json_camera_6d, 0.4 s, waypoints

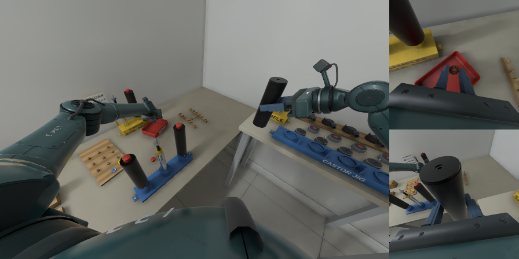R 251 -85 444, -58 -7 81, 74 -46 49, 49. L -262 -68 841, -17 17 97, 96 -17 20, 24. Base. Head 15 43. Camera 600, 0 -73 -69
{"right": {"position": [0.251, -0.085, 0.444], "rotation": [-0.339, -0.885, -0.319, 0.740, -0.460, 0.490], "gripper": 0.049}, "left": {"position": [-0.262, -0.068, 0.841], "rotation": [-0.201, -0.971, 0.131, 0.964, -0.172, 0.201], "gripper": 0.024}, "base": [0.000, 0.000, 0.000], "head": [0.263, 0.758]}

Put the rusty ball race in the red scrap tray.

{"right": {"position": [0.251, -0.086, 0.442], "rotation": [-0.338, -0.885, -0.321, 0.740, -0.461, 0.489], "gripper": 0.039}, "left": {"position": [-0.256, -0.042, 0.865], "rotation": [-0.202, -0.971, 0.131, 0.964, -0.173, 0.201], "gripper": 0.000}, "base": [0.000, 0.000, 0.000], "head": [0.261, 0.757]}
